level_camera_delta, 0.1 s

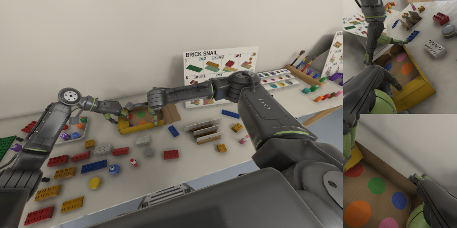R -99 487 390, -1 100 -4, -27 3 96, 96, tips 15 -37 106, 21 130 107, 4 130 108, -13 131 105, -31 124 85. L -258 479 341, 12 99 4, -95 13 -27, 25, tips 15 -19 124, 15 -75 126, 6 -44 74, -10 -40 66, -22 -39 59. Base. Head -15 51. Camera 515, 0 78 63, 100 0 0

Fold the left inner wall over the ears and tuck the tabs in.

R502516499504500500500t503512508i500492505m501500500r500500500l500500498 L501504501500500500493t500494499i500506499m500500498r500500500l501500499 B500500500
